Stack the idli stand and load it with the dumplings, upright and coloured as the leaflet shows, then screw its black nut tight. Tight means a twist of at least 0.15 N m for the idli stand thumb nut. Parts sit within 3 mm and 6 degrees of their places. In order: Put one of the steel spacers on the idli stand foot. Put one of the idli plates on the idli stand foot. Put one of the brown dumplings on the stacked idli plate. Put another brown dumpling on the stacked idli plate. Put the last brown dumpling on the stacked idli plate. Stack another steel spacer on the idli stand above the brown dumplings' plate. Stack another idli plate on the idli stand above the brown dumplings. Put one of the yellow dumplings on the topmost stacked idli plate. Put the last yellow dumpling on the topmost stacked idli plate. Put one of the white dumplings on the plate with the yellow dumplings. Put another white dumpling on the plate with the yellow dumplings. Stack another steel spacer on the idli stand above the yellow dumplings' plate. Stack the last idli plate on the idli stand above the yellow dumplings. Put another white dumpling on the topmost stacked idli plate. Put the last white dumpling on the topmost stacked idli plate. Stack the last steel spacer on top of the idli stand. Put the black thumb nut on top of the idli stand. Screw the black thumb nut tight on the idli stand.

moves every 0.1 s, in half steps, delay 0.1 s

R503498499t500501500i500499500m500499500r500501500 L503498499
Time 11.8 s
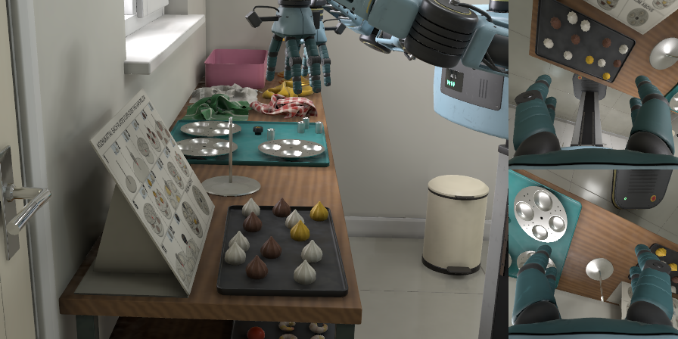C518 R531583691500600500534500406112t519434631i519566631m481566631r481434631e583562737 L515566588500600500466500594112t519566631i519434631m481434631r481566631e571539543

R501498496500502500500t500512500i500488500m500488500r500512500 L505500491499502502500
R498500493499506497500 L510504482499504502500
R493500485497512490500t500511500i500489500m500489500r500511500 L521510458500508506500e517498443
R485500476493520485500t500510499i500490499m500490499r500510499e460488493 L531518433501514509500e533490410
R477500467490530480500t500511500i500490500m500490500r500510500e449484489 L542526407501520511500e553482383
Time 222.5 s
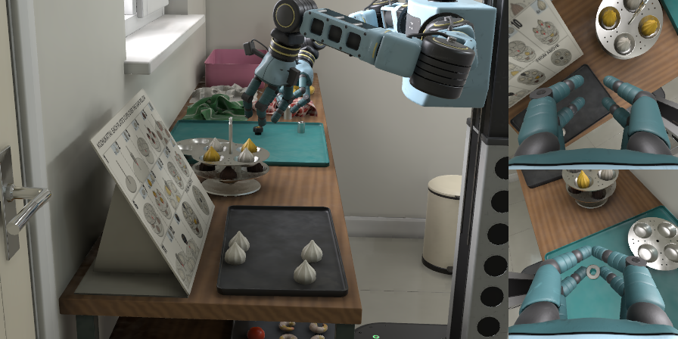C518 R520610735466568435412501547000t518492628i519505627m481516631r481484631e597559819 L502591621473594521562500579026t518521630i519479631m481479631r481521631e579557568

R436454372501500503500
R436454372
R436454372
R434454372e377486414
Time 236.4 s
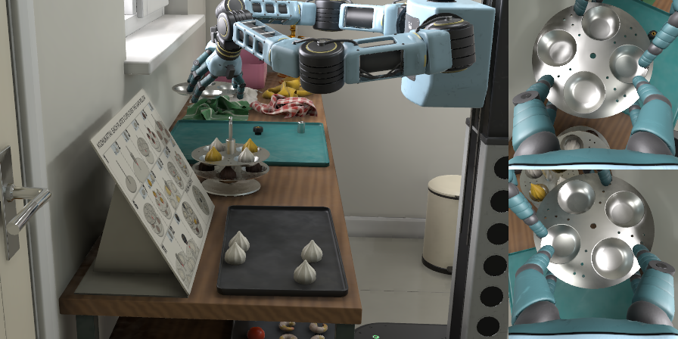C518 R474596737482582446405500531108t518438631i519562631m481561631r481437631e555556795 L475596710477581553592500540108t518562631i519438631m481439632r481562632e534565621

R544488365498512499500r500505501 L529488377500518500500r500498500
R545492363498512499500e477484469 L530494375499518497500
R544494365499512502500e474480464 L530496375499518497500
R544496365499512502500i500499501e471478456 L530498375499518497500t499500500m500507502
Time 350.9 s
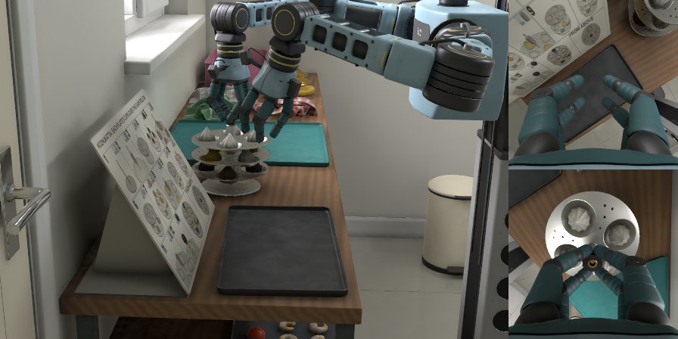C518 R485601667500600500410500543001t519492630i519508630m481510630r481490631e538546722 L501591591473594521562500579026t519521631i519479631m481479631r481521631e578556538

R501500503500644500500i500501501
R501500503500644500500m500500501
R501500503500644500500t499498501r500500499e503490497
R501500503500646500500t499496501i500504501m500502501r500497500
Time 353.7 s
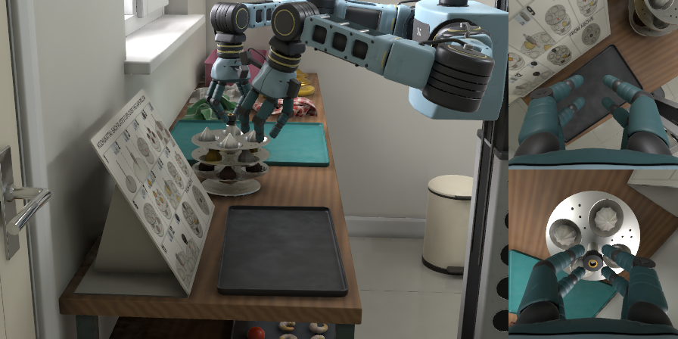C518 R485601666500600500412501453022t519481631i519519631m481520631r481480630e538547722 L501591591473594521562500579026t519521631i519479631m481479631r481521631e578556538

R502500501500354500500e501504496
R501498503500354500500
R503498503500354500500
R503498503500356500500
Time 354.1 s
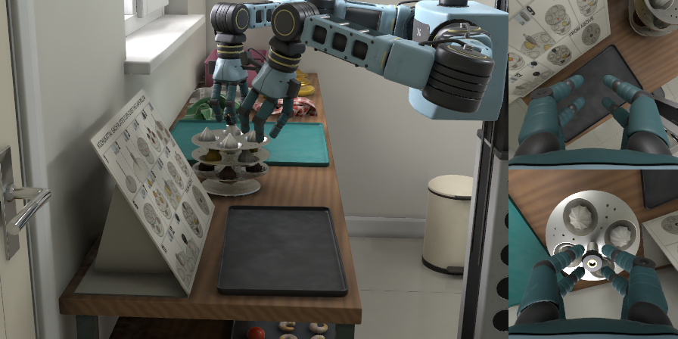C518 R485602666500600500471500404022t519481631i519519631m481520631r481480630e538548722 L501591591473594521562500579026t519521631i519479631m481479631r481521631e578556538

R503500503500356500500e499504497
R504500501500356500500
R504498501500356500500
R504498501500354500500
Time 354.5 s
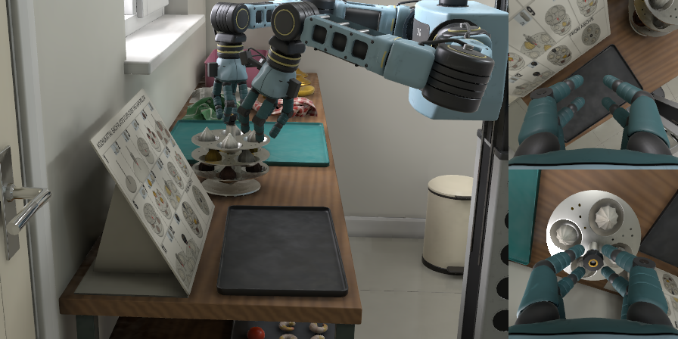C518 R485602666500600500545500411022t519481631i519519631m481520631r481480630e538549722 L501591591473594521562500579026t519521631i519479631m481479631r481521631e578556538

R503498503500354500500e498504495
R501500503500354500500
R502500501500356500500
R502500501500356500500t500504500i500496500m500495500r500504500e501500496
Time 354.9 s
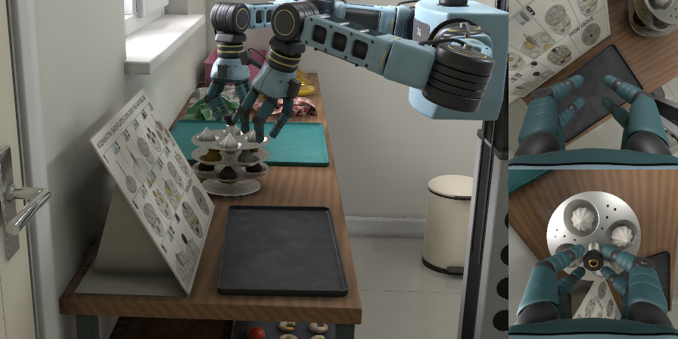C518 R485601666500600500595500469022t519481631i519519631m481520631r481480630e537549722 L501591591473594521562500579026t519521631i519479631m481479631r481521631e578556538

R504498501500356500500r500509500
R503498503499362502500t500504500i500496500
R504498501500398500500t500504500i500496500m500495500r500504500
R503500503500440500500t500504500i500496500m500495500r500503500
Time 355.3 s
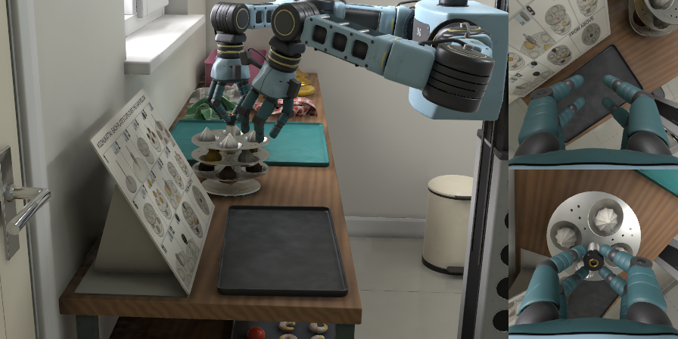C518 R485601666500600500594500534015t519484631i519516631m481516631r481486631e537550722 L501591591473594521562500579026t519521631i519479631m481479631r481521631e578556538

Rt500504500i500496500
Rt500508496i500487494m500487494r500514494
Rt500517491i500473485m500473484r500527485
Rt500521487i500469479m500468478r500531479
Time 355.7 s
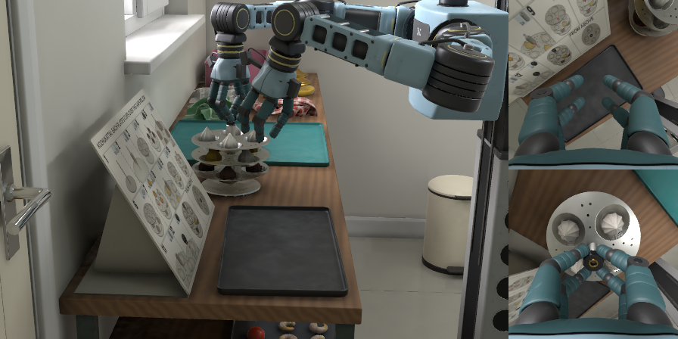C518 R485602666500600500582500557008t519488631i519512631m481512631r481490630e537550722 L501591591473594521562500579026t519521631i519479631m481479631r481521631e578556538

R502496501499506502500t499517491i500472483m500473483r500527483
R502496501499542502500t499513493i500475484m500475484r500526484
R502494501499584502500m500476485e499496496
R502494501500620500500t499512494i500476485m500477486r500524485
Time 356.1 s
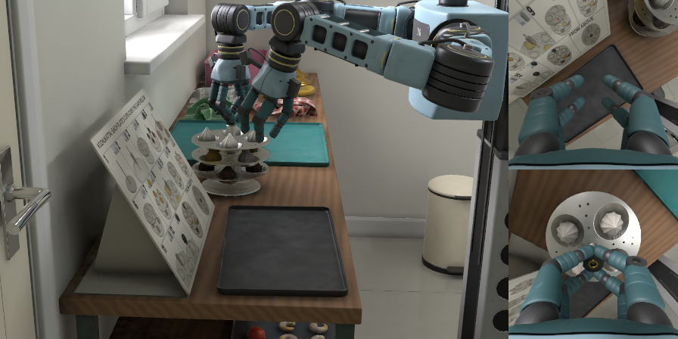C518 R485602666500600500587500549000t520495627i519507628m481506628r481494628e537550723 L501591591473594521562500579026t519521631i519479631m481479631r481521631e578556538

R502496501500636500500i500477486e502490494
R502496501500642500500t499511495i500477487m500478487r500522486
R502496501500644500500i500479488m500479488r500521487
R502496501500646500500t499510496i500480489m500481489r500520489
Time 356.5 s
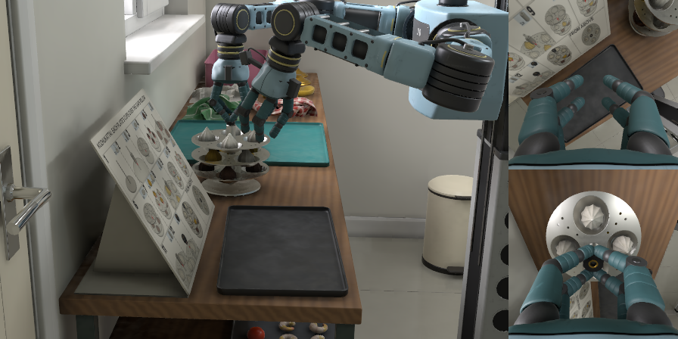C518 R485602666500600500598500481000t520495628i519507629m481506628r481494628e537549722 L501591591473594521562500579026t519521631i519479631m481479631r481521631e578555538

R502496501500646500500t499509496i500481490m500483490r500518490e500498494
R502496501500646500500t499507497i500483492m500485492r500516492
R502496501500646500500t499506497i500486493m500487493r500514493
R502496501500646500500t499505498i500488494m500489495r500512494e503492497
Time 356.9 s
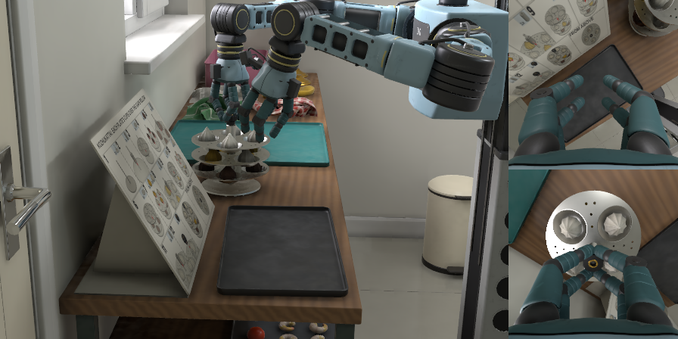C518 R485602666500600500557500418000t520494628i519508629m481506629r481494629e538549722 L501591591473594521562500579026t519521631i519479631m481479631r481521631e578555538

R502498501500644500500t499503499i500490496m500491497r500510496
R502498501499644502500t499503499i500492496m500493497r500508496
R504498501500644500500t499502499i500493497m500494497r500507497
R504498501500646500500t499501500i500495498m500496498r500505498e503492499
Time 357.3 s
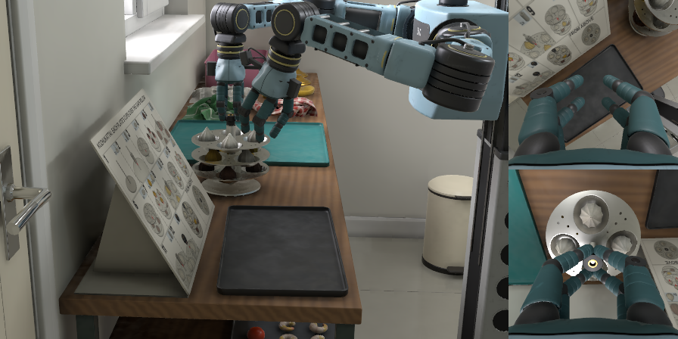C518 R485602666500600500483500401000t520493629i519508629m481507629r481492630e538548722 L501591591473594521562500579026t519521631i519479631m481479631r481521631e578556538

R504498501500646500500t499501500i500497499m500497499r500504499
R504498501500646500500t499500500m500498499r500503499
R504498501499644502500t499500500i500498499r500503499
R504498501499644502500i500499500m500499500r500502500e499498497
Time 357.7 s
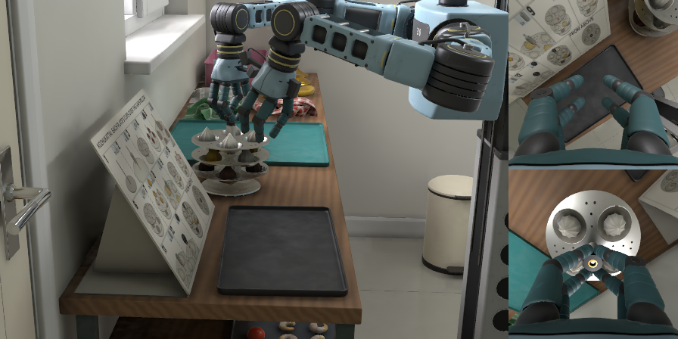C518 R485602667501600501419501442000t520492629i519508630m481508630r481492630e538547722 L501591591473594521562500579026t519521631i519479631m481479631r481521631e578556538

R502498501499644502500t499499501r500501500
R502498501500646500500m500499500e502492494
R502500501500646500500i500499500m500500499r500500499
R502500501500646500500i500501500m500501500
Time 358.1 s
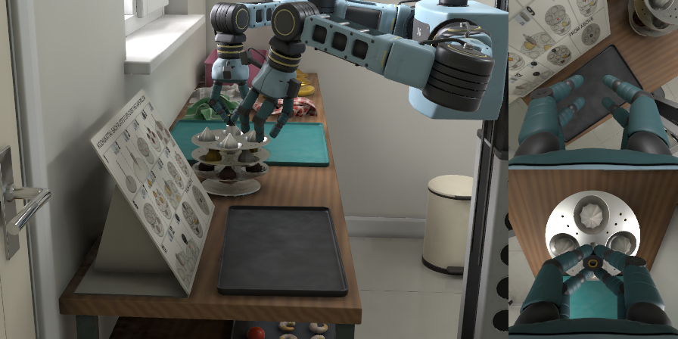C518 R485602667500600500400500505001t519492630i519509630m481508630r481492630e538547722 L501591591473594521562500579026t519521631i519479631m481479631r481521631e578555538

R502500501499646502500t499499501r500499500
R502500501499644502500e501492498
R502500501499644502500
R502500501500644500500
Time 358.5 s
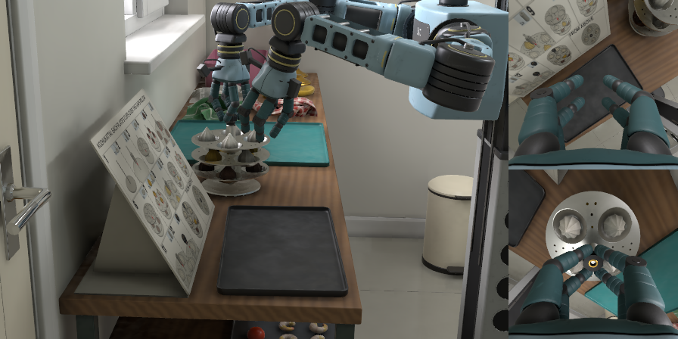C518 R485602667500600500433500574001t519492630i519509630m481509630r481492630e538546722 L501591591473594521562500579026t519521631i519479631m481479631r481521631e578556538

R502500501500646500500t499498500
R502500501500646500500t499496501i500502501m500503501r500496501e502490494
R502500501500638500500t499491501i500507501m500507501r500492501
R502500501500602500500t499489501i500510501m500510501r500489501
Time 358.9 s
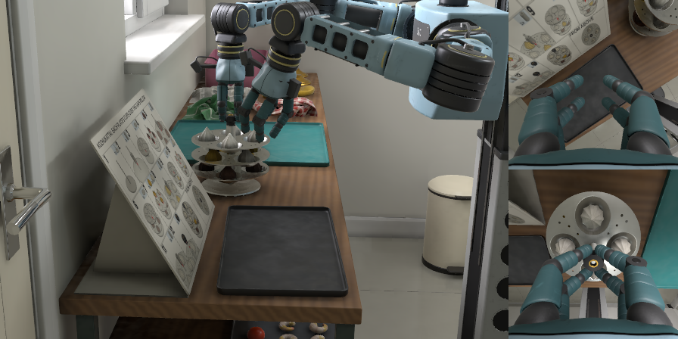C518 R485602666500600500513500599003t519491630i519510630m481509630r481492630e538545722 L501591591473594521562500579026t519521631i519479631m481479631r481521631e578556538

R501500503500560500500t500490501i500510501m500510501r500489501
Rt500495500i500509501m500510501
Ri500507500m500505500r500497500
Ri500502500m500501500
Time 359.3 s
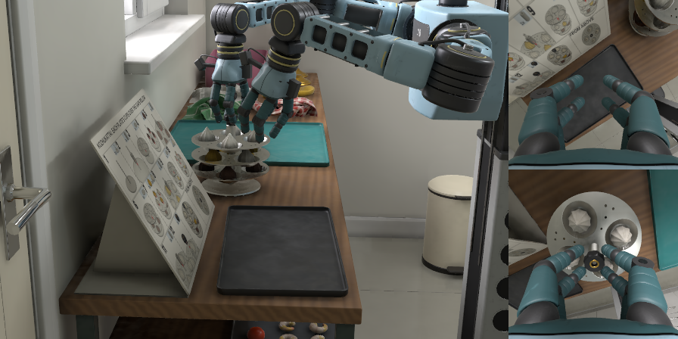C518 R485602666500600500546500589022t518480631i519519631m481519631r481481631e538544722 L501591591473594521562500579026t519521631i519479631m481479631r481521631e578556538

Ri500499500
R504498501500494500500
R504498501500458500500
R503498503500416500500
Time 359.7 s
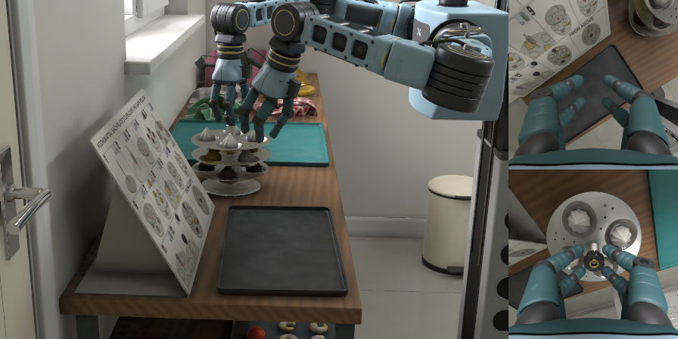C518 R485602666500600500545500589024t518480631i519520631m481520631r481480631e538544722 L501591591473594521562500579026t519521631i519479631m481479631r481521631e578556538

R503498503500382500500e499506497
R503500503500364500500
R503500503500358500500
R503500503500356500500
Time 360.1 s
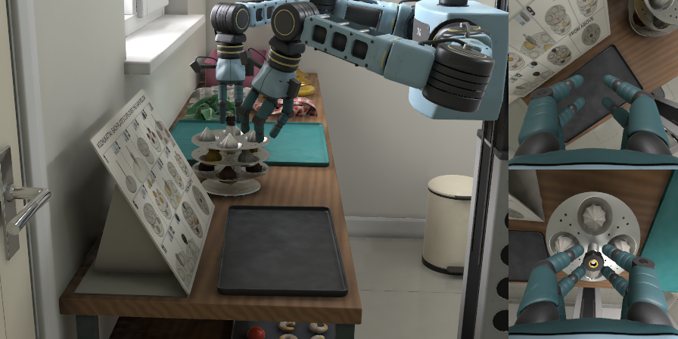C518 R485602666500600500487500599024t518480631i519520631m481520631r481480631e538544722 L501591591473594521562500579026t519521631i519479631m481479631r481521631e578556538

R503500503500356500500e499508497
R503498503500354500500
R503498503498354499500
R503498503498354499500
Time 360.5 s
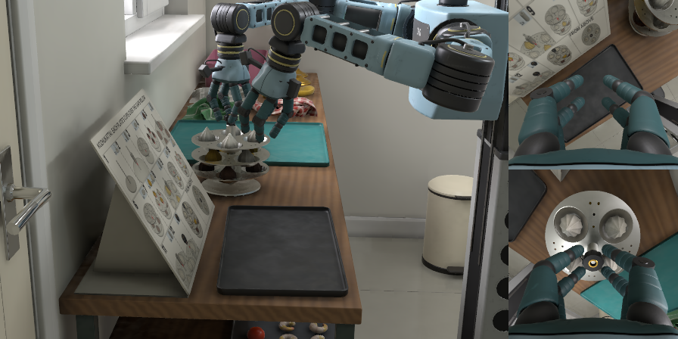C518 R485602667500600500422500562024t518480631i519520631m481520631r481480631e538546722 L501591591473594521562500579026t519521631i519479631m481479631r481521631e578555538

R501500503500356500500e501506498
R501500503500356500500
R501500503500356500500
R504498501500356500500
